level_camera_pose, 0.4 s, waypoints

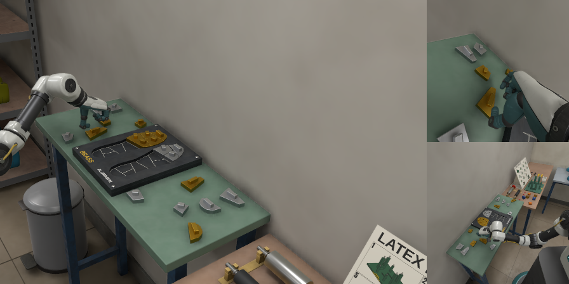R -358 788 1429, 5 100 5, 69 -7 72, 30, tips 16 16 107, 16 78 108, 6 44 74, -10 40 66, -22 39 60. Base. Camera 829, 3 50 86, 100 -7 0
R410697607505600505569493572030t500500500i500500500m500500500r500500500l500500500 B500500500

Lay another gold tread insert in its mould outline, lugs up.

R410699608505600505569493572029i500501500l500499499
